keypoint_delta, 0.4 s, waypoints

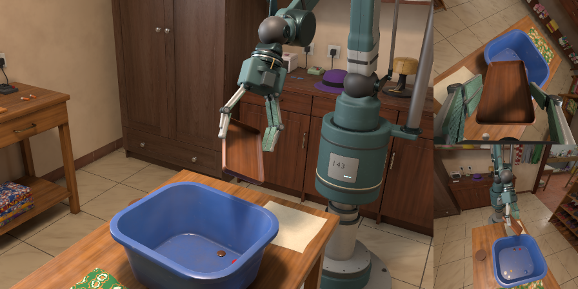R 83 461 1058, -25 84 -48, -91 -37 -18, 119. Camera 760, 1 41 91, 100 -1 0

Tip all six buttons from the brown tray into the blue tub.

R498526551538456452537517485
